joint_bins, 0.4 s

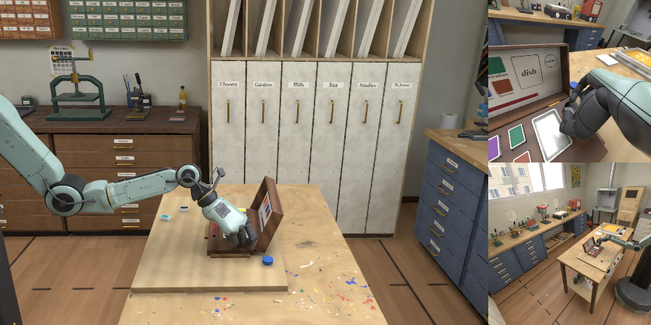R joints 82 26 77 -21 -67 67, 130 -706 54, 26 -29 -92, -77 -64 -1, 13, tips 22 33 129, 24 77 131, 8 54 76, -13 51 67. Torso joints 714. Base. Camera -943 -662 713, 94 -4 -35, -4 -100 1

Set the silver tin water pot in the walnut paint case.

128 128 127 128 129 128 23 128 125 129 127 131 129 128 128 128 128 128 128 128 128 128 128
